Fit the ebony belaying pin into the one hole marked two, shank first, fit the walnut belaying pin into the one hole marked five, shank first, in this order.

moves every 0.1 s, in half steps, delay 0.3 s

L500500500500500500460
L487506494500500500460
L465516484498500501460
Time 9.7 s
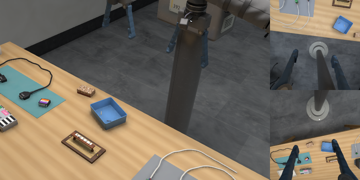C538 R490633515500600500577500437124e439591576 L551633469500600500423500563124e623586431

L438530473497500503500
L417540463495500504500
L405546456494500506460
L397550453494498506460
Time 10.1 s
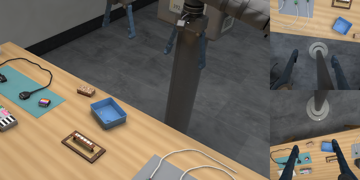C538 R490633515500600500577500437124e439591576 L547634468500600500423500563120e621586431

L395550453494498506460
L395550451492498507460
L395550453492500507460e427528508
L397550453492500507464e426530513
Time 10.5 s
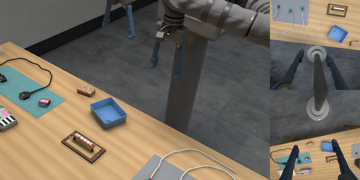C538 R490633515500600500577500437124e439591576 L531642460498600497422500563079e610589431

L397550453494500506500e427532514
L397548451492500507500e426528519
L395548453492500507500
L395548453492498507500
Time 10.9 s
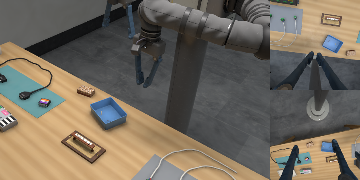C538 R490633515500600500577500437124e439591576 L512651452495600493422500562009e597593432

L395550453494498506500
L395550451494498506500
L395550451492500507500
L397550453492500507500
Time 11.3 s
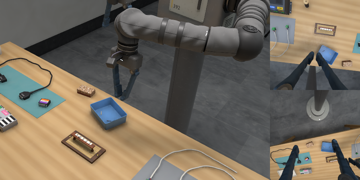C538 R490633515500600500577500437124e439591576 L494660444493599490421501562008e583597436

L400552454492500507500e416538556
L403554453492500507500
L422560457494500506500
L442562461
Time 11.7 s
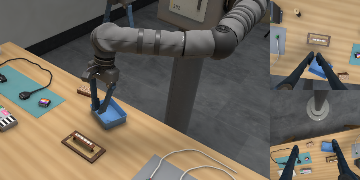C538 R490633515500600500577500437124e439591576 L475669436490599487421501561008e567602444

L464560468
L476552474
L485538482
hold
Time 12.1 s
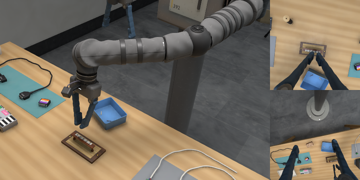C538 R490633515500600500577500437124e439591576 L462679428488598485421500561008e552608457

hold
hold
hold
L500500500500500500503
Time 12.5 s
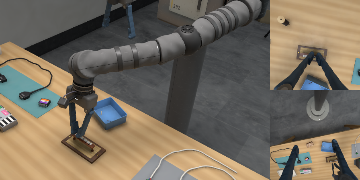C538 R490633515500600500577500437124e439591576 L460685425488598484421500561008e546612464

L500500500500500500503
L500500500500500500503
L498500501500500500503
L500500500500500500503
L500500500500500500495
hold
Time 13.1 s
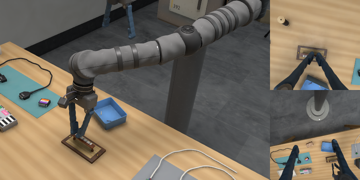C538 R490633515500600500577500437124e439591576 L460685425487598484421500561008e547612464

hold
hold
hold
L500500500500500500506
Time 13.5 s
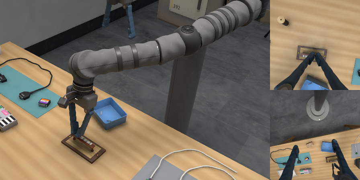C538 R490633515500600500577500437124e439591576 L460685425487598484421500561003e547612464

hold
hold
hold
hold
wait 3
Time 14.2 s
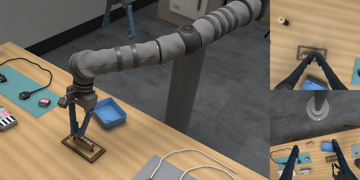C538 R490633515500600500577500437124e439591576 L460685425487598484421500561007e547612464

hold
L500500500500500500503
L500500500500500500503
L500500500500500500503
L500500500500500500503
L500500500500500500503
L500500500500500500496
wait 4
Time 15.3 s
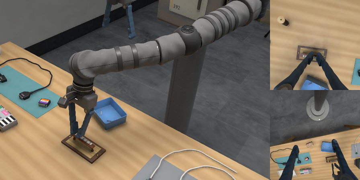C538 R490633515500600500577500437124e439591576 L460685425487598484421500561010e547612464

hold
hold
hold
L500500500500500500507
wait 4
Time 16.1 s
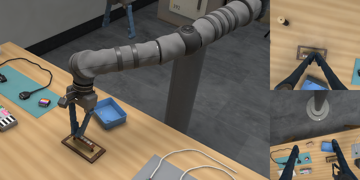C538 R490633515500600500577500437124e439591576 L460685425487598484421500561002e547612464

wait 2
L500500500500500500503
L500500500500500500503
L500500500500500500503
L500500500500500500495
hold
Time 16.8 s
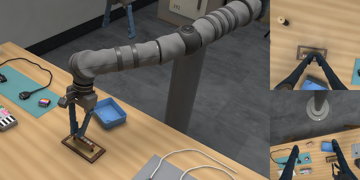C538 R490633515500600500577500437124e439591576 L460685425487598484421500561009e547612464

hold
hold
hold
hold
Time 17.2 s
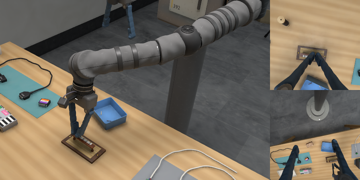C538 R490633515500600500577500437124e439591576 L460685425487598484421500561003e547612464

L500500500500500500507
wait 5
L500500500500500500497
hold
hold
hold
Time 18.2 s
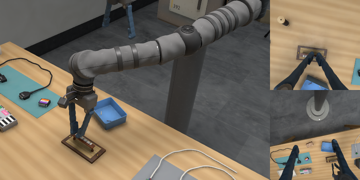C538 R490633515500600500577500437124e439591576 L460685425487598484421500561009e547612464

hold
hold
L500500500500500500507
hold
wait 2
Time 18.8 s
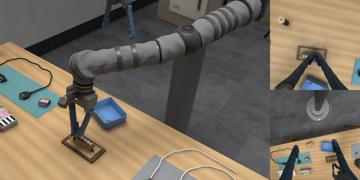C538 R490633515500600500577500437124e439591576 L460685425487598484421500561002e547612464

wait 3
L500500500500500500503
L500500500500500500503
L500500500500500500503
L500500500500500500503
L500500500500500500495
hold
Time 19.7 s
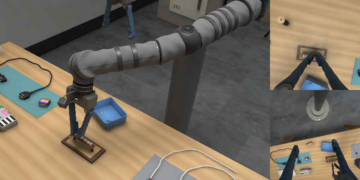C538 R490633515500600500577500437124e439591576 L460685425487598484421500561008e547612464

hold
hold
hold
hold
hold
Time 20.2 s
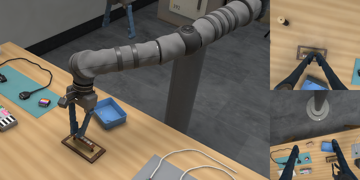C538 R490633515500600500577500437124e439591576 L460685425487598484421500561003e547612464

L500500500500500500507
hold
hold
hold
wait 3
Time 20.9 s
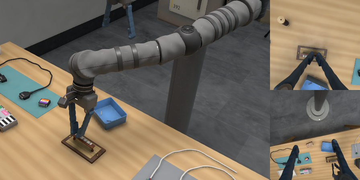C538 R490633515500600500577500437124e439591576 L460685425487598484421500561008e547612464

hold
L500500500500500500503
L500500500500500500503
L500500500500500500503
L500500500500500500503
L500500500500500500503
L500500500500500500495
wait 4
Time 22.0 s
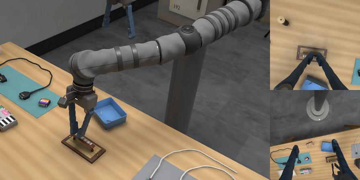C538 R490633515500600500577500437124e439591576 L460685425487598484421500561011e547612464

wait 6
L499516503
L497530503498500501500
L495530504
hold
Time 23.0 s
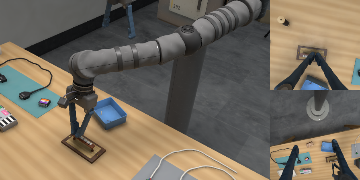C538 R490633515500600500577500437124e439591576 L460685425487598484421500561002e547612464

hold
hold
hold
hold
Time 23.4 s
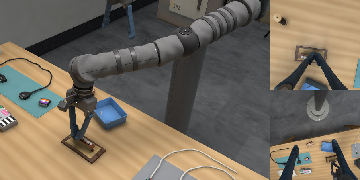C538 R490633515500600500577500437124e439591576 L459690426487598483421500561002e545614466

hold
hold
hold
L501500502500504500500
L501500502500508500500
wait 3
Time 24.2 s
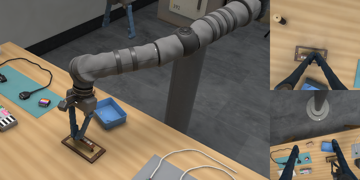C538 R490633515500600500577500437124e439591576 L459690426487598483422500562002e546614465

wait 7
L500500500500504500500
L500500500500506500500
L500500500500506500500
L500500500
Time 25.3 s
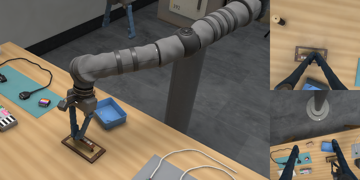C538 R490633515500600500577500437124e439591576 L459690426486598483423500564002e546614465

hold
hold
hold
hold
hold
